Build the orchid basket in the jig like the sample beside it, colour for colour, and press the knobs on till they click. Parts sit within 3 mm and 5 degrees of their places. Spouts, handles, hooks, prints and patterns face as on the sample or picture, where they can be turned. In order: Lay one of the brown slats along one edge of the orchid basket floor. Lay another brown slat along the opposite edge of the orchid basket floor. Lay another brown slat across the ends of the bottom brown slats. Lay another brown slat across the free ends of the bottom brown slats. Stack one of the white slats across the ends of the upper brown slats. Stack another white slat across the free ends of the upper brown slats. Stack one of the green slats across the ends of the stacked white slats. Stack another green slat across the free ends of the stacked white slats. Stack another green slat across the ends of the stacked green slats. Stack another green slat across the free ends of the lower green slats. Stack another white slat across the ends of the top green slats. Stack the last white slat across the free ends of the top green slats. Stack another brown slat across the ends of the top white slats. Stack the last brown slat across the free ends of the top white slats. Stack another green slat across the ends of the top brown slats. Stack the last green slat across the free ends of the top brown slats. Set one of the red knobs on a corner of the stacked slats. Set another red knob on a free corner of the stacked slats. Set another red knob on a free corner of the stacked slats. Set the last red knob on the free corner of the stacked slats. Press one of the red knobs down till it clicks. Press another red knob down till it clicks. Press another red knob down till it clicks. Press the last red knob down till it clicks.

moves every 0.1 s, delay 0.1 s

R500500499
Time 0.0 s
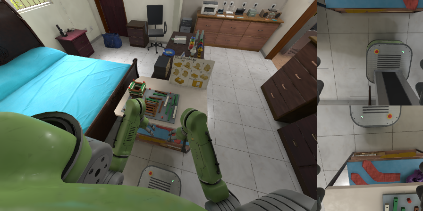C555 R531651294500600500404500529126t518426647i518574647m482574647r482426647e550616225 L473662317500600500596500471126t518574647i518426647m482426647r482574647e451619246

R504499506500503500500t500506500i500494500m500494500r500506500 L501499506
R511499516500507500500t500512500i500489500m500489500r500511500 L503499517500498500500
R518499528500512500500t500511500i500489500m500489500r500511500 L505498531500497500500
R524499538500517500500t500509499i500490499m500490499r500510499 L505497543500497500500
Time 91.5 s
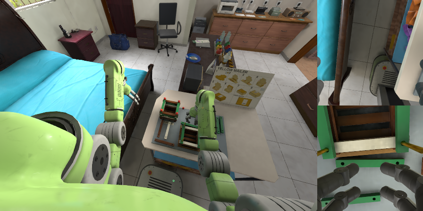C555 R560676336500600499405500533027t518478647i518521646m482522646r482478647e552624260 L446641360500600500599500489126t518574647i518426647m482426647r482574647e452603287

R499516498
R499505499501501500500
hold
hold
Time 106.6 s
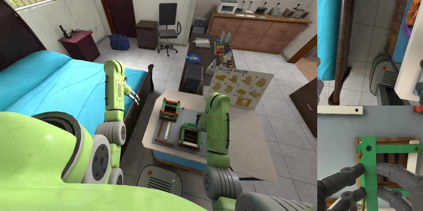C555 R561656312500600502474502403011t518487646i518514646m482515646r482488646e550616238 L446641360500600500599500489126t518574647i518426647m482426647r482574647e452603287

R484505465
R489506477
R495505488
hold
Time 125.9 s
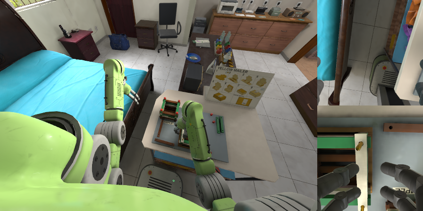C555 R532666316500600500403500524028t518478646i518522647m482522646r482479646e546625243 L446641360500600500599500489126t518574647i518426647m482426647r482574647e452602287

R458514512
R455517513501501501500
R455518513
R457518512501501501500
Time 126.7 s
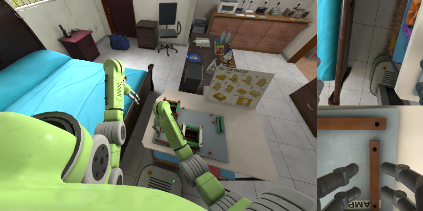C555 R502680325500600499404501527028t518478646i518522647m482522646r482479646e535630257 L446641360500600500599500489126t518574647i518426647m482426647r482574647e452602286

hold
hold
hold
hold
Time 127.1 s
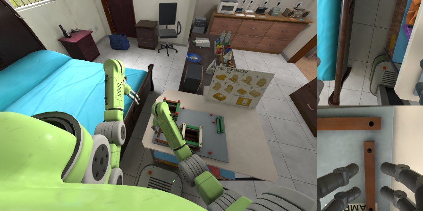C555 R501681325500600500404500527028t518478646i518522647m482522646r482479646e535631257 L446641360500600500599500489126t518574647i518426647m482426647r482574647e452602287

hold
R501506504
R502512507
R503512504
R502509501
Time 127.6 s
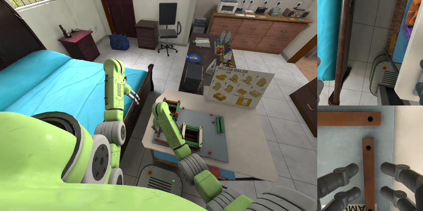C555 R502685327500600500404500527028t518478646i518522647m482522646r482479646e535631258 L446641360500600500599500489126t518574647i518426647m482426647r482574647e452602286

R501508499
R500507498
R500504498
hold
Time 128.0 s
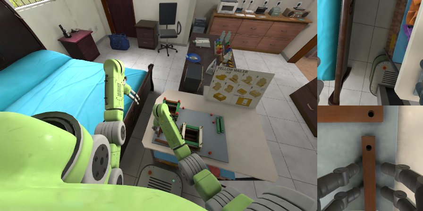C555 R502688328500600500404500527027t518478646i518522646m482521646r482479646e535632258 L446641360500600500599500489126t518574647i518426647m482426647r482574647e452602287

hold
R501500500t500504500i500495500m500496500r500504500
hold
R501500500t500504500i500495500m500496500r500504500
Rt500504500i500495500m500496500r500504500
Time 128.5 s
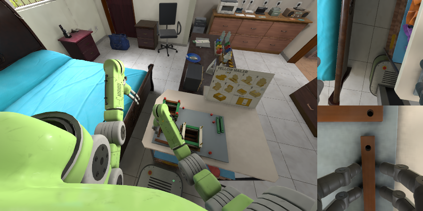C555 R502688328500600500404500527021t518482646i518519647m482518646r482482646e535632258 L446641360500600500599500489126t518574647i518426647m482426647r482574647e452602287

Rt500504500i500495500m500496500r500504500
Rt500502499i500495498m500496499r500503499
R501500499t500508497i500484494m500487495r500513495
R501497499t500514494i500477489m500478490r500522490
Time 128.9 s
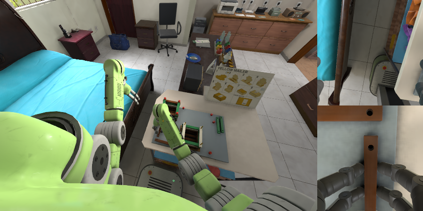C555 R502688328500600500404500527013t518485646i518515646m482514646r482485646e535632258 L446641360500600500599500489126t518574647i518426647m482426647r482574647e452602287

R501486499t500517492i500476488m500476488r500524488
R502475498i500477490m500477489
R506467496500498500500t500516493i500478490
R510464494500495500500r500523489
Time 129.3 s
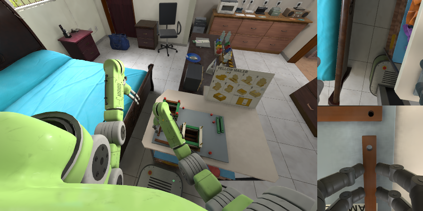C555 R503679327500600500403500526011t518487645i518514646m482513645r482486645e535630258 L446641360500600500599500489126t518574647i518426647m482426647r482574647e452602286

R513467492500489500500i500477489
R516473492500484499500
R518477491499482499500
R519480490499481500500
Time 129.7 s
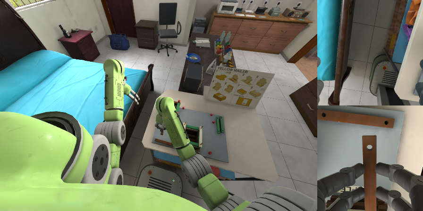C555 R508667325500600501400500509011t518487645i518514646m482513645r482486645e538625255 L446641360500600500599500489126t518574647i518426647m482426647r482574647e452602287

R521483489500481500500
R523484488500481499500
R524485488499481499500
R523487487499481500500
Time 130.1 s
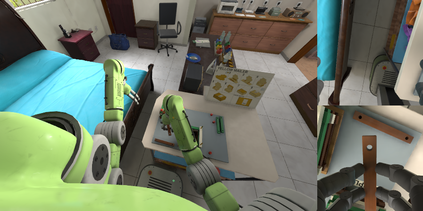C555 R519659320500600500403500476011t518487645i518514646m482513645r482486645e542620249 L446641360500600500599500489126t518574647i518426647m482426647r482574647e452602287

R524489487500481500500
R525490487500482499500
R525490487500482499500
R525491487500481500500
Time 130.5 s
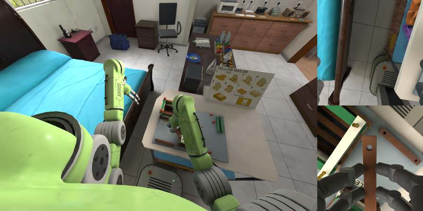C555 R528655315500600500412500453011t518487645i518514646m482513645r482486645e546615242 L446641360500600500599500489126t518574647i518426647m482426647r482574647e452602287

R525491487499481500500e506495487
R525492487499481499500e505499490
R525493487500481499500e504499489
R525494487500481500500e504498488
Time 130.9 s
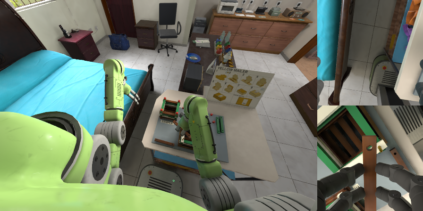C555 R539651309499600500429500430011t518487645i518514646m482513645r482486645e548614236 L446641360500600500599500489126t518574647i518426647m482426647r482574647e452602287

R525496487500482500500e503499489
R526499486500482499500e502501489
R525505487500481499500e501503489
R522511488500481499500e501506490
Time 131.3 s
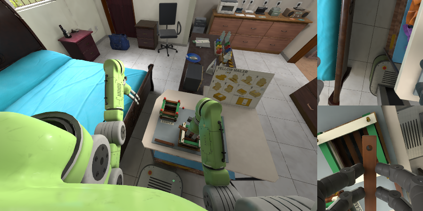C555 R551651303499600500454500411011t518487645i518514646m482513645r482486645e549615231 L446641360500600500599500489126t518574647i518426647m482426647r482574647e452602287

R515516492500483499500e500510493 Le500500501
R507518495500486500500
R503512498500491500500
hold
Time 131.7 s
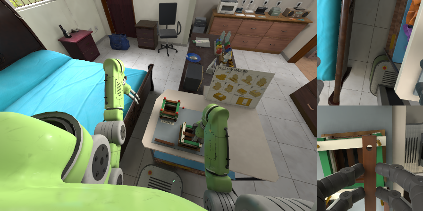C555 R555657301499600500474500404011t518487645i518514646m482513645r482486645e549618228 L446640360500600500599500489126t518574647i518426647m482426647r482574647e452602287

hold
hold
R498500494
R496500490
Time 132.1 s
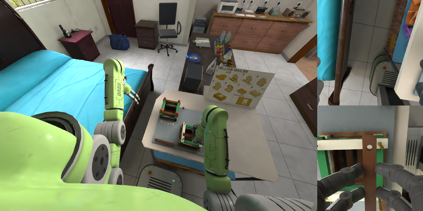C555 R555657301500600500474500403011t518487645i518514646m482513645r482486645e549618227 L446640360500600500599500489126t518574647i518426647m482426647r482574647e452602287

R495502489
R496504491500499500500
R497506494
R499508498
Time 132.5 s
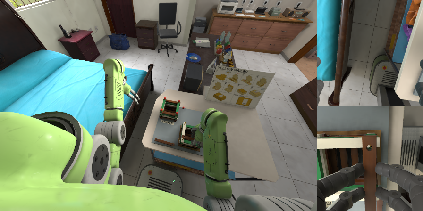C555 R553659297500600500475500403011t518487645i518514646m482513645r482486645e549620224 L446640360500600500599500489126t518574647i518426647m482426647r482574647e452602287

R500513499
R500517499
R500517499
R500514499t500516492i500478490e500503498
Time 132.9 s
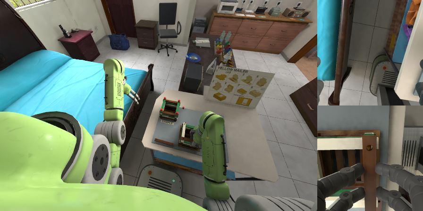C555 R553666297500600500475500403011t518487645i518514646m482513645r482486645e548624223 L446640360500600500599500489126t518574647i518426647m482426647r482574647e452602287

R501508499
hold
R500500499
hold
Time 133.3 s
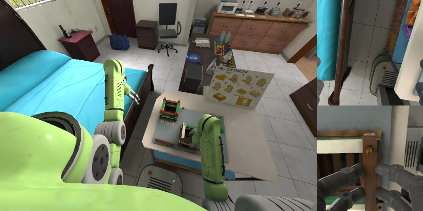C555 R553668297500600500475500403011t518487645i518514646m482513645r482486645e548624222 L446641360500600500599500489126t518574647i518426647m482426647r482574647e452602287

Rt500512495i500483493m500482492r500518492
Rt500504498i500494498m500494498r500506498
R500501499t500499500i500501500m500501500r500499500
Rt500499500i500501500m500501500r500499500
Rt500498500i500501500m500501500r500499500
R500500499t500498500i500502500m500502500r500498500
R500498499t500496500i500504500m500504500r500496500
R500495499t500497500
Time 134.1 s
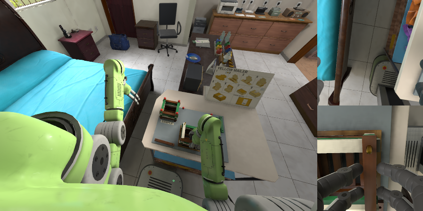C555 R553668297500600500475500403021t518482646i518518646m482518646r482482646e548624222 L446641360500600500599500489126t518574647i518426647m482426647r482574647e452602287

R500491499t500497500i500503500m500503500r500497500
R499485499i500502500m500503500r500498500
R495479499t500498501r500498501
R483478501500501500500i500502501m500502501
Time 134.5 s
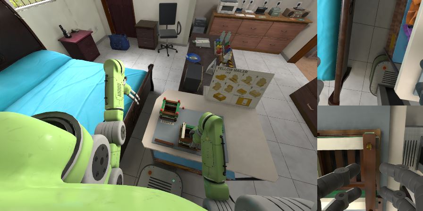C555 R551661297500600501475500403026t518479646i518521646m482521646r482479646e548621223 L446641360500600500599500489126t518574647i518426647m482426647r482574647e452602287

R471481503
R461488504t500499500i500501500
R454495504499501500500
R452502505
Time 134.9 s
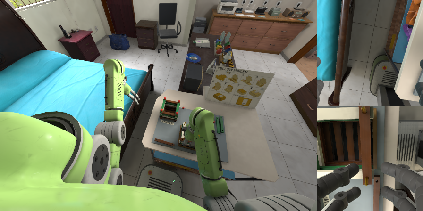C555 R536657299501600500473500404028t518478646i518522646m482522647r482478647e549619228 L446641360500600500599500489126t518574647i518426647m482426647r482574647e452602287

R453510505500501501500e495506515
R458521504e495507511
R465530503501501501500
R475537502
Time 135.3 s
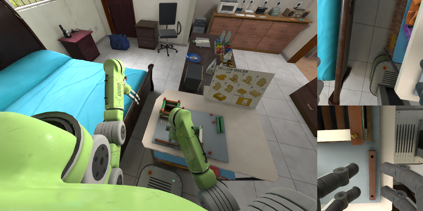C555 R517667302501600500472500404028t518478646i518522646m482522647r482478647e546622233 L446640360500600500599500489126t518574647i518426647m482426647r482574647e452602287

R485540501
R493534500
R498525499500501501500
R500514499
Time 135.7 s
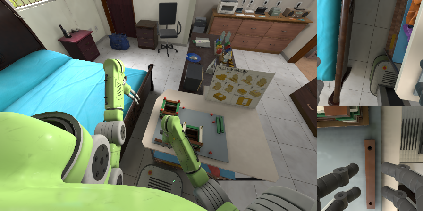C555 R513680302500600499471499404028t518478646i518522646m482522647r482478647e546630234 L446640360500600500599500489126t518574647i518426647m482426647r482574647e452602287

hold
hold
hold
hold
R497506500501500500500e500497500
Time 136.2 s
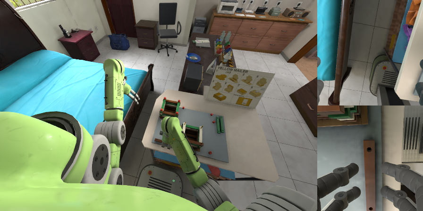C555 R513681302500600500471500404028t518478646i518522646m482522647r482478647e546630234 L446641360500600500599500489126t518574647i518426647m482426647r482574647e452602287

R493512501
R495512501
R499510500
R500509499
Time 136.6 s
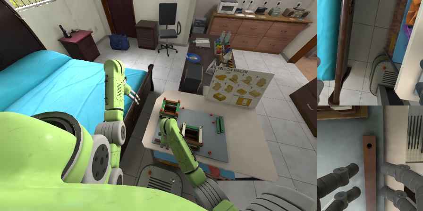C555 R512686303500600500471500404028t518478646i518522646m482522647r482478647e546631234 L446641360500600500599500489126t518574647i518426647m482426647r482574647e452602287

R500508498
hold
hold
hold
Rt500504500i500496500m500495500r500505500
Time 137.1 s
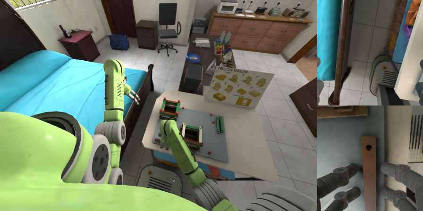C555 R511688303500600500471500404028t518478646i518522646m482522647r482478647e546632234 L446641360500600500599500489126t518574647i518426647m482426647r482574647e452602287

R500501500
Rt500504500i500496500m500494500r500506500
R500500500t500504500i500496500r500505499
Rt500504500i500496500m500494499r500504499
